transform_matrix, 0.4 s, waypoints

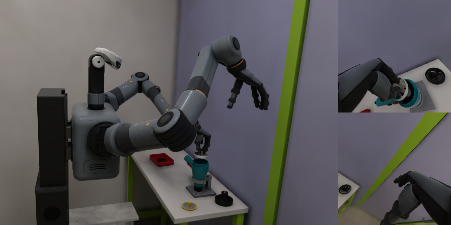R 540 -277 524, 0 0 -100, 100 0 0, 96, tips 17 -13 122, 29 106 123, 6 107 125, -18 107 121. L 561 87 220, 0 0 -100, -95 -31 -1, 7, tips 17 -34 123, 24 -56 125, 6 -58 124, -14 -43 56. Base. Camera -50 -1192 717, 31 92 -22, 95 -31 6
right matrix: 0.001 1.000 0.000 0.540 1.000 -0.001 0.001 -0.277 0.001 0.000 -1.000 0.524; gripper: 0.096; thumb: 0.017 -0.013 0.122; index: 0.029 0.106 0.123; middle: 0.006 0.107 0.125; ring: -0.018 0.107 0.121
left matrix: 0.306 -0.952 0.005 0.561 -0.952 -0.306 0.003 0.087 -0.002 -0.006 -1.000 0.220; gripper: 0.007; thumb: 0.017 -0.034 0.123; index: 0.024 -0.056 0.125; middle: 0.006 -0.058 0.124; ring: -0.014 -0.043 0.056
base: 0.000 0.000 0.000

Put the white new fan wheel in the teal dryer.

right matrix: 0.001 1.000 0.000 0.540 1.000 -0.001 0.000 -0.276 0.000 0.000 -1.000 0.524
left matrix: 0.305 -0.952 0.006 0.562 -0.952 -0.305 0.000 0.086 0.002 -0.006 -1.000 0.205; gripper: 0.000; thumb: 0.018 -0.044 0.120; index: 0.024 -0.052 0.124; middle: 0.006 -0.053 0.122; ring: -0.013 -0.042 0.057
